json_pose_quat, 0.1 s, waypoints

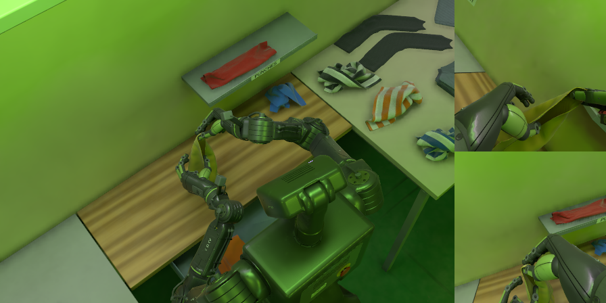R 486 -19 1143, 37 66 -65, 87 -50 -1, 0, tips 13 37 126, 24 49 125, 7 51 127, -10 43 56, -22 42 51. L 483 16 1041, 77 -61 -21, -62 -78 0, 40, tips 15 -19 124, 24 -74 125, 6 -75 125, -10 -40 66, -21 -39 59. Base. Camera -325 439 2433, 46 -31 -83, -62 -79 -5
{"right": {"position": [0.486, -0.019, 1.143], "rotation": [0.214, -0.787, -0.454, -0.360], "gripper": 0.000, "thumb": [0.013, 0.037, 0.126], "index": [0.024, 0.049, 0.125], "middle": [0.007, 0.051, 0.127], "ring": [-0.010, 0.043, 0.056], "little": [-0.022, 0.042, 0.051]}, "left": {"position": [0.483, 0.016, 1.041], "rotation": [0.207, 0.734, -0.256, 0.594], "gripper": 0.040, "thumb": [0.015, -0.019, 0.124], "index": [0.024, -0.074, 0.125], "middle": [0.006, -0.075, 0.125], "ring": [-0.010, -0.040, 0.066], "little": [-0.021, -0.039, 0.059]}, "base": [0.000, 0.000, 0.000]}

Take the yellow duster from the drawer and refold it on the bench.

{"right": {"position": [0.487, -0.019, 1.144], "thumb": [0.017, 0.057, 0.119], "index": [0.021, 0.042, 0.123], "middle": [0.005, 0.041, 0.122], "ring": [-0.011, 0.042, 0.056], "little": [-0.021, 0.042, 0.051]}, "left": {"position": [0.480, 0.017, 1.027], "rotation": [0.207, 0.734, -0.256, 0.595], "gripper": 0.039, "ring": [-0.010, -0.040, 0.065], "little": [-0.021, -0.040, 0.059]}, "base": [0.001, 0.000, 0.000]}
